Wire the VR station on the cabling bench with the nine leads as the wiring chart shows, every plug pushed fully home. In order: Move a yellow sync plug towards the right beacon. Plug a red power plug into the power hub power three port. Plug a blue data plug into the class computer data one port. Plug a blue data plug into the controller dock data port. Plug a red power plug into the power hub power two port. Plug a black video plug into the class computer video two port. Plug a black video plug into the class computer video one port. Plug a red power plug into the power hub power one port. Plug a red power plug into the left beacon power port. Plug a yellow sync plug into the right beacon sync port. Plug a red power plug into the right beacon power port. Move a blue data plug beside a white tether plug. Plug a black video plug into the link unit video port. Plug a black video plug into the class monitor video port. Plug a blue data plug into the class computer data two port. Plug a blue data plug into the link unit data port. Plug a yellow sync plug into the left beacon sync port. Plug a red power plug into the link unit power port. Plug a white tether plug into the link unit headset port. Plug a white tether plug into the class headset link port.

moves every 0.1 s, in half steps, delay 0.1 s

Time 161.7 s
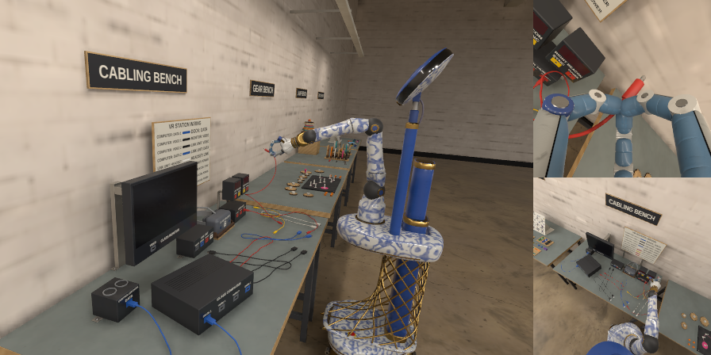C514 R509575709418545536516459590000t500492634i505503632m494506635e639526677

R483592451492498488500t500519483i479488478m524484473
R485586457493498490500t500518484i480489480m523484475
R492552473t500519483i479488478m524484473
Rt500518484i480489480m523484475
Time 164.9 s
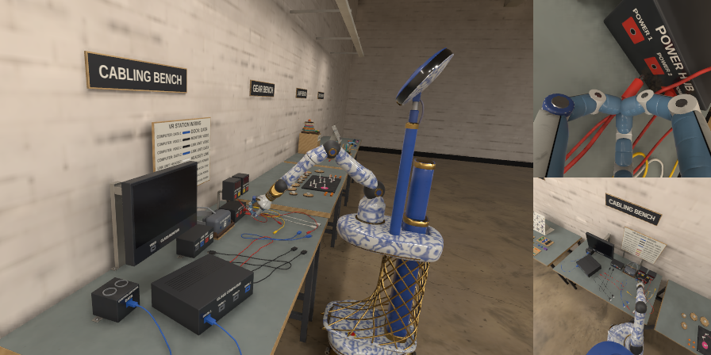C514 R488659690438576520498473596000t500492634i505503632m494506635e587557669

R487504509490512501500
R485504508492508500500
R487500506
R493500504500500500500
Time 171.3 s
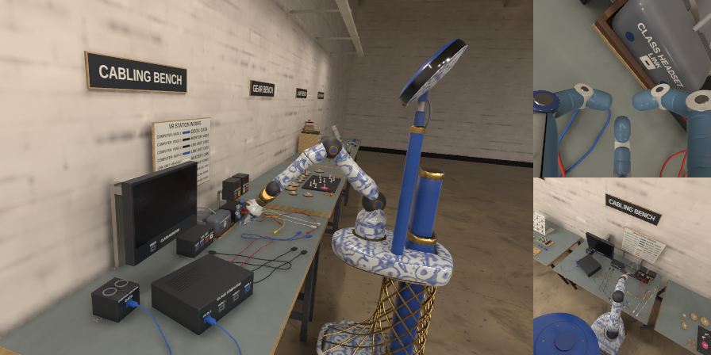C514 R474648630439577520504477597024t500480633i517510632m483510633e574548612

B500549500
B500548500
B500544500
B500541500
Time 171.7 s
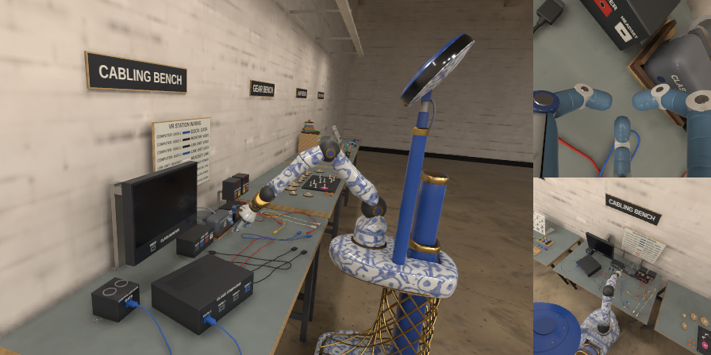C514 R468648612439577520504477597024t500480633i517510632m483510633e569548597

B500538500
B500533500
B500528500
B500523500
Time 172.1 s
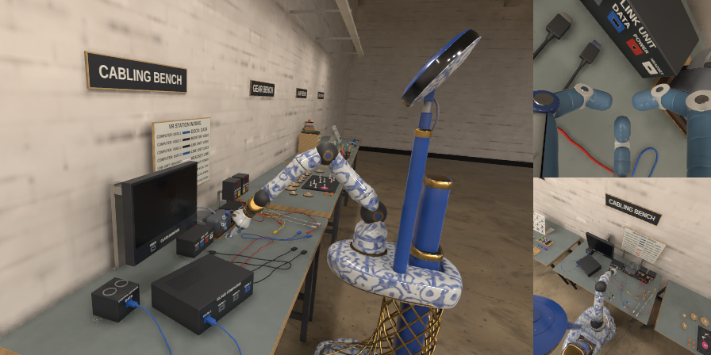C514 R463649596439577521504477597024t500480633i517510632m483510633e564548581

B500518500
B500512500
B500506500
hold
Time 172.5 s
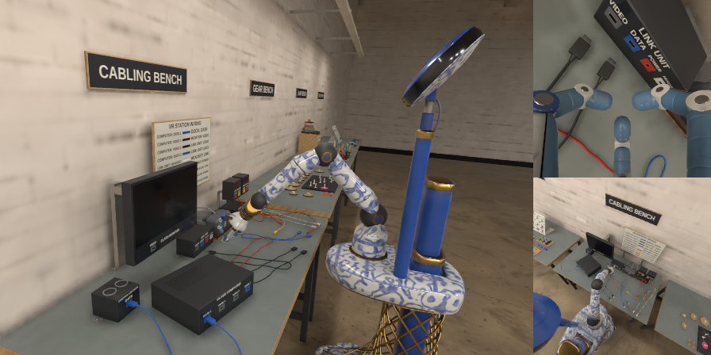C514 R461649588439577521504477597024t500480633i517510632m483510633e561548573

hold
hold
R510480496
R520456493
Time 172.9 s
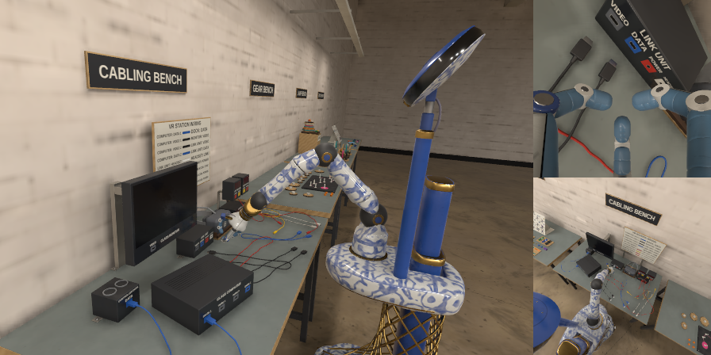C514 R460648588439577520504477597024t500480633i517510632m483510633e561548573

R532436490
R536428486
R535430488
R529438490
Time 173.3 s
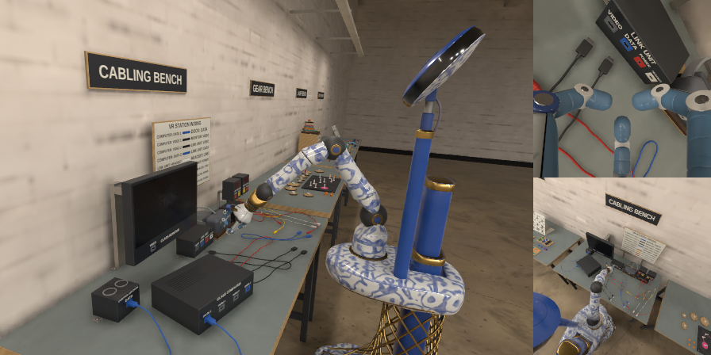C514 R467636586439576520504477597024t500480633i517510632m483510633e571540576

R522454494
R516468494
R507484496
hold
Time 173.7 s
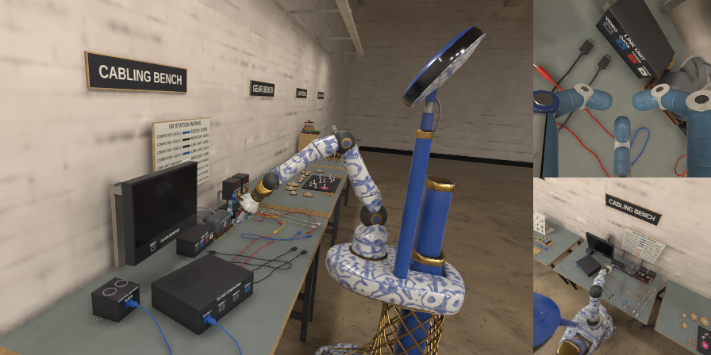C514 R472625584439576520504477597024t500480633i517510632m483510633e579535578

hold
hold
hold
R499496499503496500500
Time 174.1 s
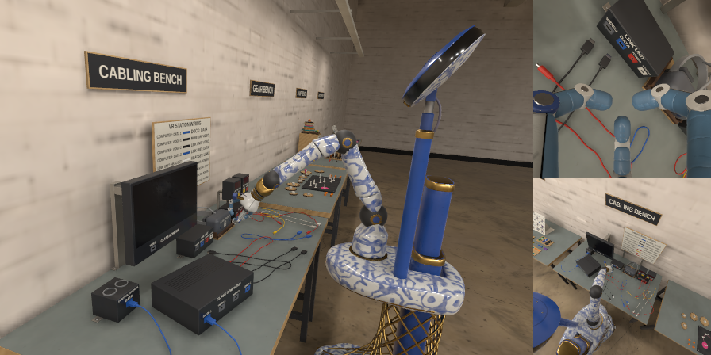C514 R472625584439577520504477597024t500480633i517510632m483510633e580535578

R492492497508488503500
R482486492514476506500
R475480485522464507500
R469472474531450510500
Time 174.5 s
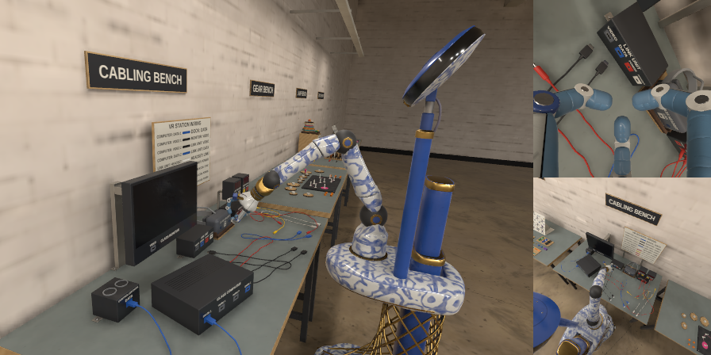C514 R469622582434573518492469595024t500480633i517510632m483510633e580535578

R468468461538438512500
R470468449545426514500
R477470435553416514500
R489476421559406515500
